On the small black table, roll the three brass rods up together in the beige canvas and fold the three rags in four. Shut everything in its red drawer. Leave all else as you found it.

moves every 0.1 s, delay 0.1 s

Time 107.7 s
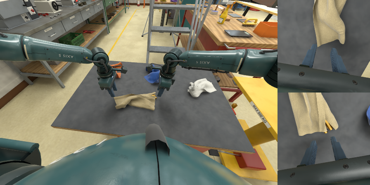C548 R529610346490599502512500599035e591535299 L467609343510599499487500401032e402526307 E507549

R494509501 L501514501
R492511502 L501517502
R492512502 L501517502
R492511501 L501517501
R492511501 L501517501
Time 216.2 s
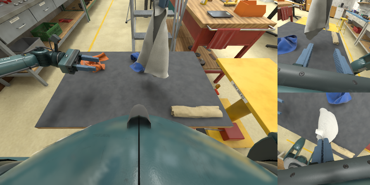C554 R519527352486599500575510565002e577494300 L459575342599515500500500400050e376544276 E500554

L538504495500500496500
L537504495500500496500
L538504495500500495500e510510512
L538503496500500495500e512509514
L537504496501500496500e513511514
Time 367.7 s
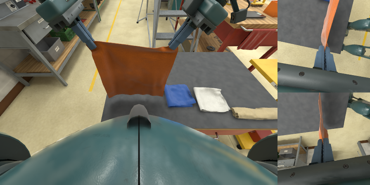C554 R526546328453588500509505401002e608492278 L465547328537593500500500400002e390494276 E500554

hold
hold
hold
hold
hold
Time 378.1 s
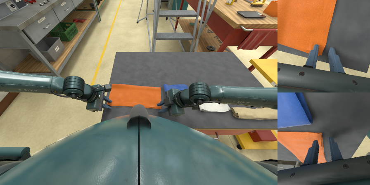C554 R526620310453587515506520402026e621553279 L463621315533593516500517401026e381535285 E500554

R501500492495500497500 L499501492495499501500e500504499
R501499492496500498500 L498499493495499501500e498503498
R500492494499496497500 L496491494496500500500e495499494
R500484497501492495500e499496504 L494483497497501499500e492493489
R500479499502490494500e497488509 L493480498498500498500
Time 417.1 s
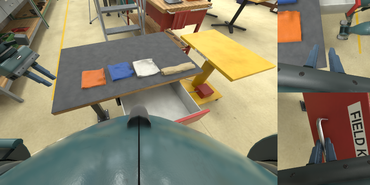C554 R543657288440549563482415549010e616581213 L413579320542591500500500400026e366533248 E500554

R507501482
R507501482
hold
R504501490
hold
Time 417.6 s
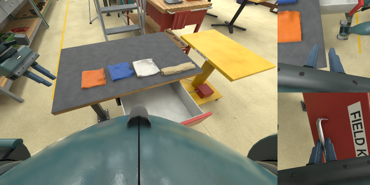C554 R545657283440549563482415549010e617578211 L413579320542591500500500400026e366533248 E500554

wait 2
R505501488
R506501484
R507501481
R507501482
R506501486
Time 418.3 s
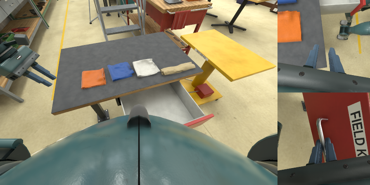C554 R546657280440549563482415549010e617577209 L413579320542591500500500400026e366533248 E500554

R504501490
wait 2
R505501487
R507501482
R508501478
R510501474
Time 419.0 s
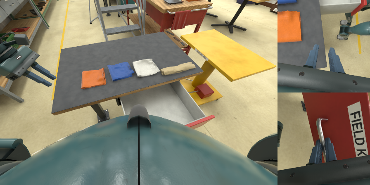C554 R546657279440548564482414548010e617576209 L413579320542591500500500400026e366533249 E500554

R510502473
hold
hold
hold
R504504489
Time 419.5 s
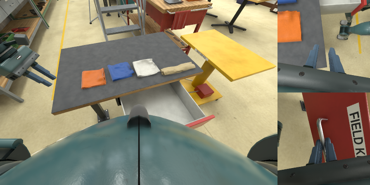C554 R547656278441547565483413547010e617576208 L413579320542591500500500400026e366533249 E500554

R500503499495499500510
R500503502496499501504
hold
hold
R499500500499500500514
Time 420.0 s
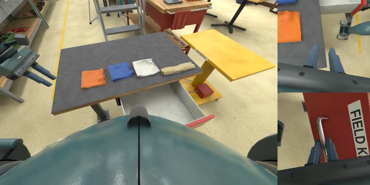C554 R546657279440549563482415550014e618576210 L413579320542591500500500400026e366533249 E500554

hold
hold
hold
R501499499
R505496494
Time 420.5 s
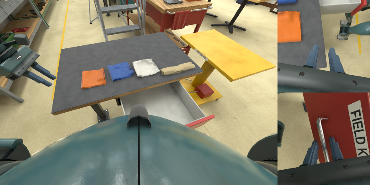C554 R546657279440550563482415550028e618576210 L413579320542591500500500400026e366533249 E500554

R509492490
R512490488
R512488489501500500503e512481504
R510477494501498502500
R508465500501495503504
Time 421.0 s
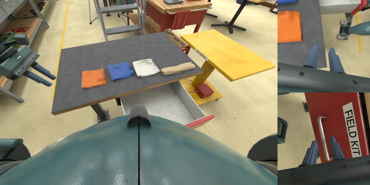C554 R552652273440549563482415550031e622568210 L413579320542591500500500400026e366533249 E500554

R506459504501493504500e524461533
R505458504501493505503e524456546
R505458504501494505500e519454556
R505459504501494505503e511454559
R506458504502493504500e502452558
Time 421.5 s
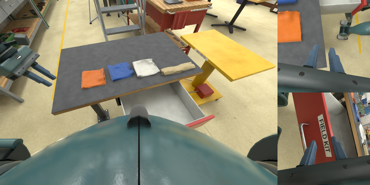C554 R555628275428543554484413547040e635541237 L413579320542591500500500400026e366533249 E500554

R506461504502494504500e496457548
R504476502e496473527
R502492501e499490507
hold
hold
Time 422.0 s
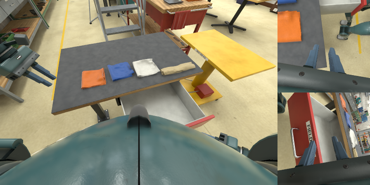C554 R557617276424539551484412545040e634529250 L413579320542591500500500400026e366533249 E500554

hold
R500500500500499500500
R497500509500500500503
R491499526499501499500
R487498538498501499503
R487498542497501499500
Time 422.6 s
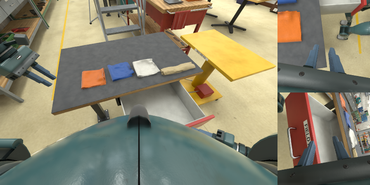C554 R555617281424540551484412545043e634530249 L413579320542591500500500400026e366533249 E500554

R489499537497501498500
R491499528
R493499522499501499500
R494499520499502499503
R494499520499501499504
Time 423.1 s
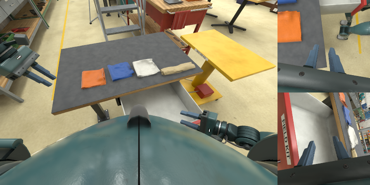C554 R550616299426544551483414549044e635541239 L413579320542591500500500400026e366533249 E500554

R494500519499501500500
R494500519499501500500
R494499517499500499500
R494498518499500499500
R495499518499501499503
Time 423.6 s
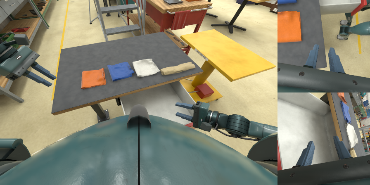C554 R546616309427546551482416550048e634549240 L413579320542591500500500400026e366533249 E500554

R495499519499501499500
R494499518
R494499519499500499500
R495499519498501498504
R499495520497503497500
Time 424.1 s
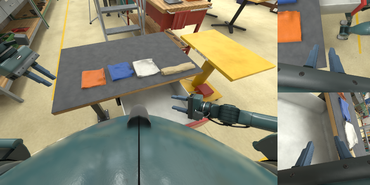C554 R543616319429548551481417552051e632551250 L413579320542591500500500400026e366533249 E500554

R502493520496503496500
R504493521496503495500e498488517
R505491526495504493505
R506489532492505492500
R508486539491507491504
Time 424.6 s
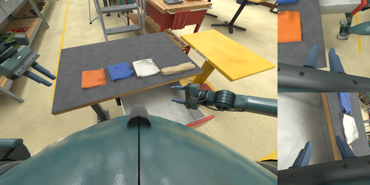C554 R544612333438559551477424561060e630544264 L413579320542591500500500400026e366533249 E500554

R508487540491507490500
R507487538491507490505
R507485539491507490500
R511489538491506490500e482485531
R516494536490504489500e480485529 Le500500500
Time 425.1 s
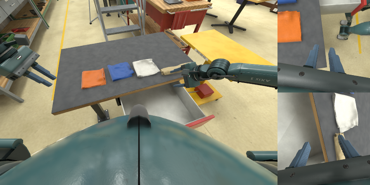C554 R549605354457578546473441576069e622536281 L413579320542591500500500400026e366533249 E500554

R520498535489504488500
R521499534489503488500
R521498535489503488500
R521498535489503488500
R521499534489503488500
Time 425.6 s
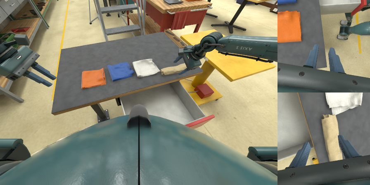C554 R559604371476592531468462587069e611532294 L413579320542591500500500400026e366533249 E500554

R521499534489503488500
R516499527492503491500
R508500513496502495500
hold
hold
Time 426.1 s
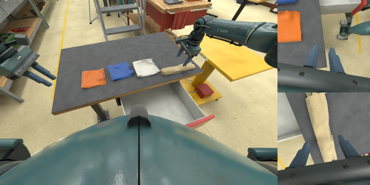C554 R567603386494599516467483593069e592534307 L413579320542591500500500400026e366533249 E500554

hold
R501500503498500499500
R502500504495500498503
R501500504494500498500
R501500504493500498500
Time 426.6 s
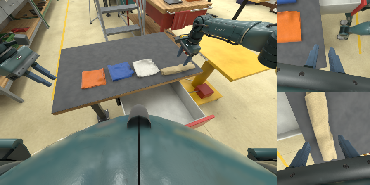C554 R568603387496599511467488594072e587535309 L413579320542591500500500400026e366533249 E500554

R501500504493500497500
R500500504494500497500
hold
hold
R501500500500500500500
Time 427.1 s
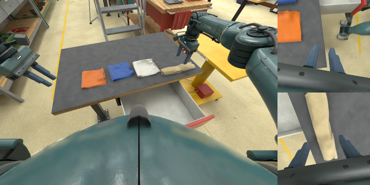C554 R568603388500600502467498594072e574538313 L413579320542591500500500400026e366533249 E500554

hold
R500500500
hold
R501504500e500503500 L500505500e500505500
R500513500e500512500 L500513500e500513500
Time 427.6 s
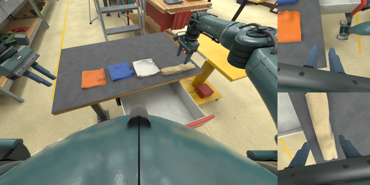C554 R568603388499600502467498594072e574539313 L413579320542591500500500400026e366534249 E500554

R499521500e499520500 L500521500e500519500
R500524500e498522500 L500524500e500520499
R500520500e499518500 L500520500e500517500
R500515500e500515500 L500515500e501515499
R500513500e501514501 L500513500e501514500
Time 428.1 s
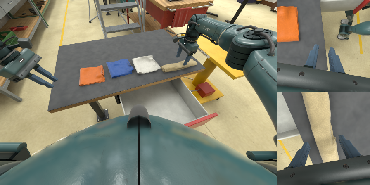C554 R568606388499600502467498594072e574540313 L413582320542591500500500400026e366535249 E500554

R501515500e500515500 L500515500e500515500
R500515500e500515500 L500515500e501516500
R500514500e500515500 L500514500e501516500
R500509500e502512500 L500509500e501515500
L500503500e501508500
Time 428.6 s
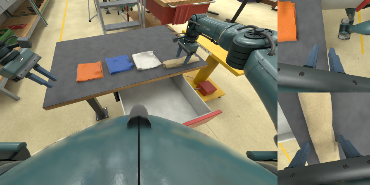C554 R568605388499600501467498594072e574539313 L413581320542591500500500400026e366534249 E500554

R500500500 Le501502500
hold
hold
hold
R500502500
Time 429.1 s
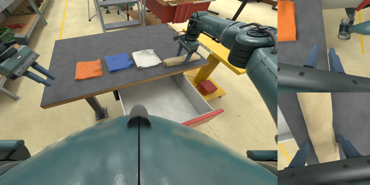C554 R568603388499600502467498594072e574538313 L413579320542591500500500400026e366533249 E500554

R500504500
R499504500
R499504501
R500504501
R500504500
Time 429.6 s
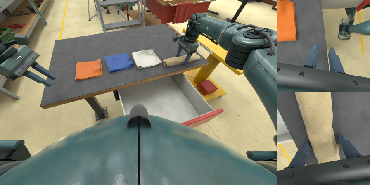C554 R568605389500600501467498594072e573540313 L413579320542591500500500400026e366533249 E500554

hold
R500501500
hold
hold
R500501500
R500502500
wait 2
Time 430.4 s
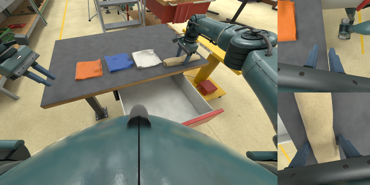C554 R568606389500600502467498594072e573540314 L413579320542591500500500400026e366533249 E500554

R500502500500500500494
hold
hold
hold
R500502501501500501497
hold
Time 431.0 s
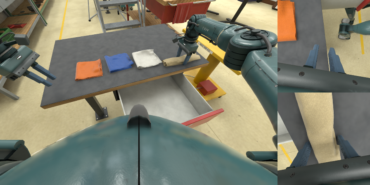C554 R568606388500600501467499594066e572540314 L413579320542591500500500400026e366533249 E500554

hold
R499502502500500500500
R499502502500500500496
hold
R500502501501500500497
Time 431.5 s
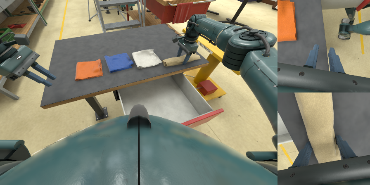C554 R568606388500600501467499595060e572540314 L413579320542591500500500400026e366533249 E500554

R500502501501500500494
hold
hold
R499502502501500501497
hold
